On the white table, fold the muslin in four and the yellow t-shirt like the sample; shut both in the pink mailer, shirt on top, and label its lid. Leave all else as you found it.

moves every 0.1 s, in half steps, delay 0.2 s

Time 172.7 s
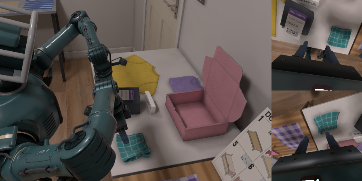C537 R497669406526596507477499597058e482600330 L485669458525597506524500403060e444616524

B499510500
B499512500
B499515500
B499518500
B498520500
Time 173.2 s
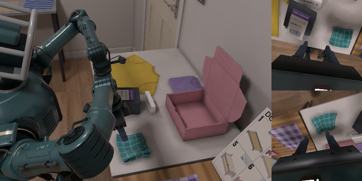C537 R496669410526596507477499597058e481600333 L484669461525597506523500403060e443616528

B498522500
B498525500
B498527500
B498529499
B497531499
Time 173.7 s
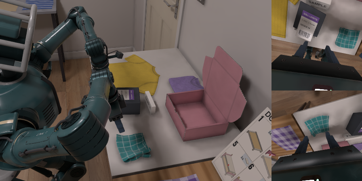C537 R492669422526596507477499597058e477600347 L480669473525597506523500403060e439616541

B497533500
B497534500
B497535500
B497537500
B497538500
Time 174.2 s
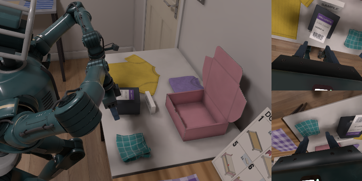C537 R487669437526596507478499597058e472600360 L475669488525597506523500403060e435616554

B497539500
B497540500
B497540500
B497540499
B497540499
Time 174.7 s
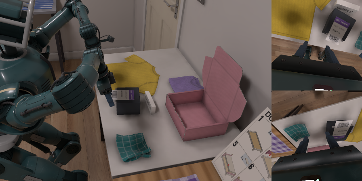C537 R481669456526596507478499597058e466600380 L469669508525597506523500403060e428616574

B497540500
B496540500
B496540500
B497539500
B497538500
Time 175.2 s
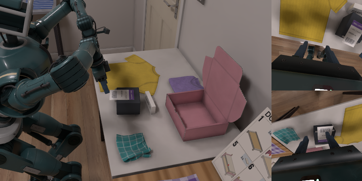C537 R474669477526596506478499597058e459600400 L462669528525597506523500403060e422616595

B497536500
B497535500
B497535499
B498533499
B498531500
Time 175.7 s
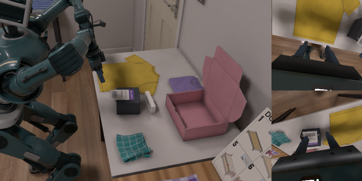C537 R468669496526596507478499597058e453600419 L456669547525597506523500403060e415616614

B498529500
B497527500
B498525500
B498522500
B499520500
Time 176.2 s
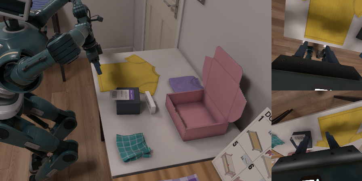C537 R463669512526596506478499598058e447600435 L451669563525597506523500403060e411616629

B499518500
B499515500
B498512500
B499510500
B499507500
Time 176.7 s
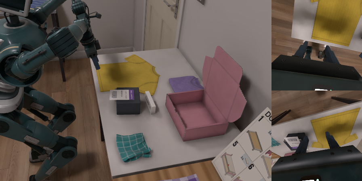C537 R460669522526596506478499598058e444600446 L448669574525597506523500403060e407616640

B500504500
hold
hold
hold
hold
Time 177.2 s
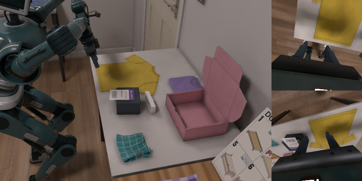C537 R459669525526596506478499598058e443600448 L447669576525597506523500403060e406616642

R506512501500500502500 L507512497500500502497
R514526502499500504496 L515526494499500504495
R520538503497500508500 L522538491499500508500
R520544503496500510493 L524542490497500508496
R522550504498498510500 L524550490497500508500
R524556502498498510496 L526556492496500510495
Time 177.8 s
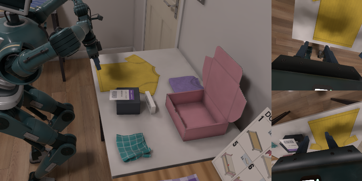C537 R462675525522597505478500598051e447604450 L450675574521598505523500403051e411620640

R522560502496500510500e521526518 L524558492498500512500
R522560504496500510496e523528522 L523560494498500510496
R520560503498500510500e523532520 L521560493496500510500
R518558503498500510500 L519558495496500510500
R512554502 L515556496
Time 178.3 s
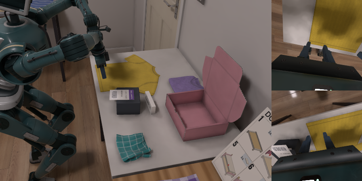C537 R467689526513599503477500597042e452611454 L456689573513599504523501403042e417627637

R510548504500498502500 L512552498500500502500
R510540502 L508540499e507516497
R508532501 L506534501e505510497
R504518501 L504518501
R500506500
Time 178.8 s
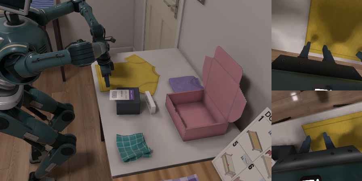C537 R471703527508600502477500597042e457618457 L460703572508600502523500403042e421634635

hold
hold
L500500500
R500502500 L500502500
hold
R500504500 L500504500
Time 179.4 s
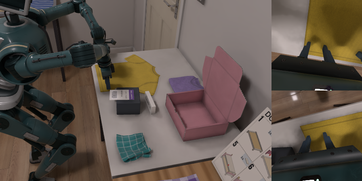C537 R471705527508600502477500597042e458620458 L460705572508600502523500403042e421635635

R500504500 L500504500
R500504500 L500504500
R500504500 L500504500
hold
hold
